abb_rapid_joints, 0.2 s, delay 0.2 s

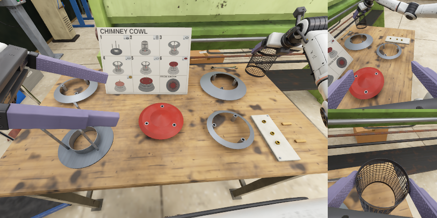R joints 64 42 -24 47 -146 59 10, 725 -608 152, 69 -30 -66, -40 -92 0, 108. L joints 44 39 -5 135 -80 90 4, 348 79 297, 21 -83 -52, -95 -29 8, 128. Torso joints 370. Base. Camera 147 -10 475, 64 -8 -76, -13 -99 0
T_ROB_R: MoveAbsJ [64.3,42.4,-24.0,46.9,-146.3,59.0,10.0], vmax, fine, tool0;
T_ROB_R: g_MoveTo 108.0;
T_ROB_L: MoveAbsJ [44.4,38.8,-5.4,135.3,-80.1,90.4,4.2], vmax, fine, tool0;
T_ROB_L: g_MoveTo 128.0;
Set_torso [369.9];
Set_base [0.0,0.0,0.0];

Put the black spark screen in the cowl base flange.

T_ROB_R: MoveAbsJ [62.6,45.4,-23.8,63.6,-143.2,70.2,13.2], vmax, fine, tool0;
T_ROB_R: g_MoveTo 100.1;
T_ROB_L: MoveAbsJ [44.3,38.8,-5.3,135.3,-80.1,90.4,4.2], vmax, fine, tool0;
